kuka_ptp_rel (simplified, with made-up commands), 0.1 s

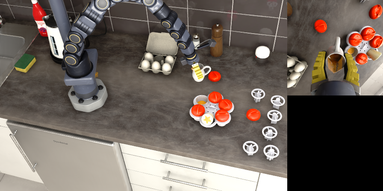R joints 10 14 -12 25 41 8 141, 478 -7 135, 29 2 -96, 18 -98 4, 42. Camera 395 -1109 1278, -9 65 -75, 99 1 -11

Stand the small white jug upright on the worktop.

PTP_REL {A1 -1.44, A2 0.44, A3 0.76, A4 0.15, A5 0.01, A6 -0.41, A7 -1.54}
GRIP(32.3)
